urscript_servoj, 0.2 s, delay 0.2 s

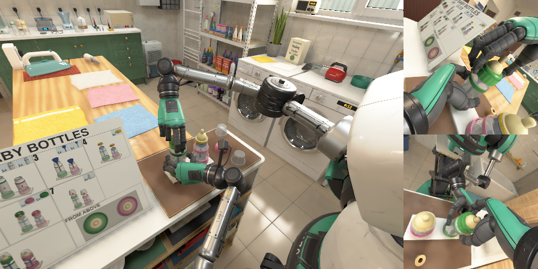R joints 105 21 -89 53 129 -107 -104, 533 -100 1028, 1 1 -100, -80 60 -1, 67, tips 15 6 124, 23 88 125, 6 88 125, -10 40 66, -21 39 60. L joints 42 1 -67 102 -40 -93 147, 529 -100 956, 83 -45 -34, -48 -88 0, 51, tips 15 -14 124, 24 -80 125, 6 -81 125, -10 -43 56, -22 -42 51. Torso joints 230. Base. Camera 198 234 1420, 46 -64 -61, -78 -62 6
servoj([1.8405, 0.3726, -1.5572, 0.9293, 2.2590, -1.8745, -1.8104]) # right
rq_move(76) # right
set_thumb([0.015, 0.006, 0.124]) # right
set_index([0.023, 0.088, 0.125]) # right
set_middle([0.006, 0.088, 0.125]) # right
set_ring([-0.010, 0.040, 0.066]) # right
set_little([-0.021, 0.039, 0.060]) # right
servoj([0.7415, 0.0222, -1.1725, 1.7726, -0.6959, -1.6244, 2.5578]) # left
rq_move(118) # left
set_thumb([0.015, -0.014, 0.124]) # left
set_index([0.024, -0.080, 0.125]) # left
set_middle([0.006, -0.081, 0.125]) # left
set_ring([-0.010, -0.043, 0.056]) # left
set_little([-0.022, -0.042, 0.051]) # left
set_torso([0.230])
set_base([0.000, 0.000, 0.0000])

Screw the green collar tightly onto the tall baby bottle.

servoj([1.8418, 0.3691, -1.5591, 0.9258, 2.2593, -1.8789, -1.8089]) # right
rq_move(105) # right
set_thumb([0.015, 0.012, 0.124]) # right
set_index([0.023, 0.083, 0.125]) # right
set_middle([0.006, 0.083, 0.125]) # right
set_ring([-0.010, 0.040, 0.065]) # right
rq_move(158) # left
set_thumb([0.017, -0.036, 0.121]) # left
set_index([0.023, -0.067, 0.124]) # left
set_middle([0.005, -0.068, 0.122]) # left
set_ring([-0.011, -0.042, 0.056]) # left
set_little([-0.021, -0.042, 0.052]) # left
set_base([0.000, 0.000, 0.0001])
